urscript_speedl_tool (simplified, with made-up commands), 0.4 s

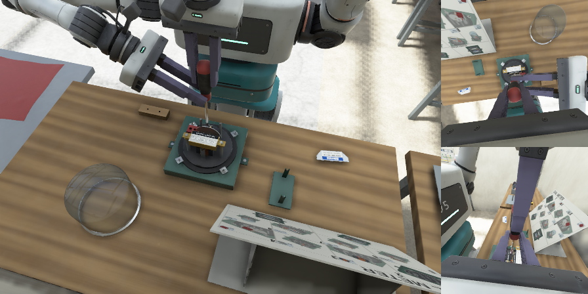R -34 456 437, 85 48 -22, -25 1 -97, 26. L -28 405 435, 0 100 0, -97 0 25, 29. Base. Camera 1586, 1 84 54, 100 -1 0

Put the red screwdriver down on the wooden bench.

right: speedl(in_tool([0.000, 0.000, 0.000, 0.00, 0.00, 0.00]), a=5)
right: rq_move(255)
left: speedl(in_tool([-0.001, 0.000, 0.000, 0.00, 0.00, -0.02]), a=5)
left: rq_move(152)
set_base([0.000, 0.000, 0.000])
